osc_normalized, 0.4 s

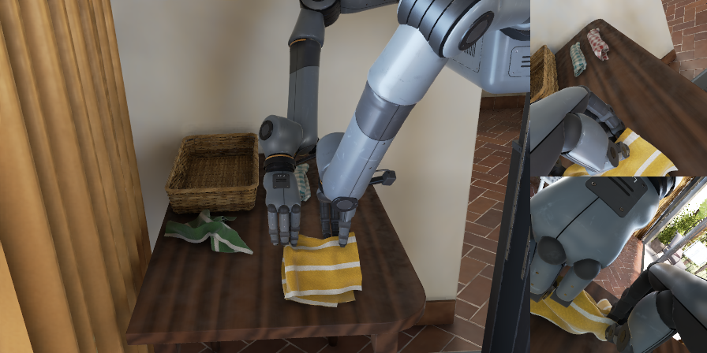R 482 129 102, 1 12 -99, 5 99 12, 0, tips 17 32 122, 23 47 124, 6 46 124, -13 48 121. L 377 134 101, -1 13 -99, 5 99 13, 0, tips 16 -39 122, 24 -56 123, 6 -55 126, -13 -51 122. Base. Camera 538 1063 648, -1 -92 -40, -100 3 -4

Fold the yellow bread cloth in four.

[0.004, -0.131, -0.108, 0.051, -0.003, 0.000, 1.00, 0.000, 0.000, 0.000, 0.000, 0.000, 0.000, 0.000, 0.000, 0.000, 0.000, 0.000, 0.000, 0.005, -0.129, -0.110, 0.059, -0.005, 0.003, 1.00, 0.000, 0.000, 0.000, 0.000, 0.000, 0.000, 0.000, 0.000, 0.000, 0.000, 0.000, 0.000, 0.000, 0.000, 0.000]
